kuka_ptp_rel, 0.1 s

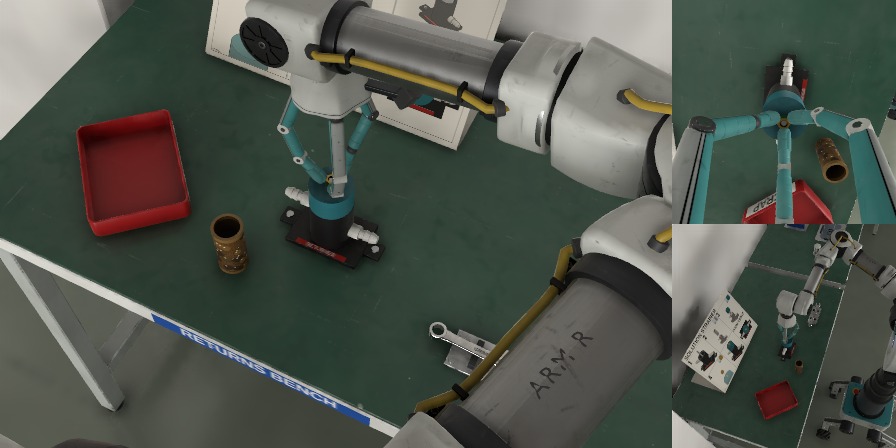R joints 109 25 -101 112 100 -81 -72, 532 5 123, 1 0 -100, -92 40 0, 10, tips 0 -12 200, 10 6 200, -10 6 200. Torso joints 292. Base. Camera 39 -253 845, 50 26 -83, 45 -89 0

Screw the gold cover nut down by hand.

GRIP(0.0)
